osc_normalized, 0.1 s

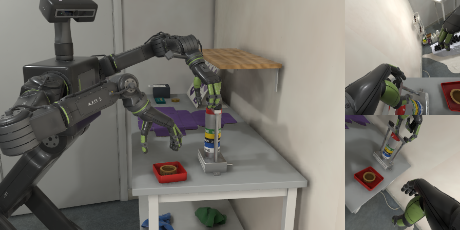R 409 -249 172, 1 1 -100, 86 52 1, 71, tips 15 4 124, 21 90 126, 4 90 125, -12 90 122, -27 90 109. L 529 -16 252, 4 -3 -100, -74 67 -4, 39, tips 15 -20 124, 24 -73 125, 7 -74 125, -10 -41 66, -21 -39 59. Base. Camera 599 -1273 558, -14 95 -27, 99 15 0

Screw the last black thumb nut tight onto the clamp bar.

[0.003, 0.001, -0.001, 0.000, 0.000, 0.000, -0.48, 0.000, 0.000, 0.000, 0.000, 0.000, 0.000, 0.000, 0.000, 0.000, 0.000, 0.000, 0.000, 0.000, 0.000, 0.000, -0.015, 0.046, 0.000, 0.003, -0.002, 0.111, 0.22, 0.000, 0.000, 0.000, 0.000, 0.000, 0.000, 0.000, 0.000, 0.000, 0.000, 0.000, 0.000, 0.000, 0.000, 0.000, 0.000, 0.000, 0.000]
